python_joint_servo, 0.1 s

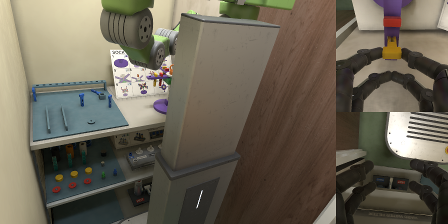R joints -4 -11 -11 84 155 87 58, 215 -186 610, -21 0 -98, -17 99 3, 50, tips 18 -33 147, 18 33 147, -18 33 147, -18 -33 147. L joints -51 52 32 26 143 125 7, 460 -323 1103, 0 -20 -98, 100 -3 0, 19, tips 18 17 146, 18 -18 146, -18 -5 142, -18 5 141. Torso joints 781. Base. Camera -535 403 1469, 74 -46 -49, -46 -88 13
right.servo_j([-0.070, -0.199, -0.198, 1.473, 2.707, 1.527, 1.017])
right.gripper.move(0.050)
right.move_thumb(0.018, -0.033, 0.147)
right.move_index(0.018, 0.033, 0.147)
right.move_middle(-0.018, 0.033, 0.147)
right.move_ring(-0.018, -0.033, 0.147)
left.servo_j([-0.891, 0.907, 0.553, 0.456, 2.502, 2.190, 0.127])
left.gripper.move(0.019)
left.move_thumb(0.018, 0.017, 0.146)
left.move_index(0.018, -0.018, 0.146)
left.move_middle(-0.018, -0.005, 0.142)
left.move_ring(-0.018, 0.005, 0.141)
torso.move(0.781)
base.move(0.000, 0.000, 0.000)

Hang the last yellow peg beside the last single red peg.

right.move_ring(-0.018, -0.034, 0.147)
left.servo_j([-0.893, 0.875, 0.521, 0.488, 2.533, 2.136, 0.157])
left.gripper.move(0.005)
left.move_thumb(0.018, -0.011, 0.131)
left.move_index(0.018, 0.021, 0.124)
left.move_middle(-0.018, 0.018, 0.127)
left.move_ring(-0.018, -0.018, 0.127)
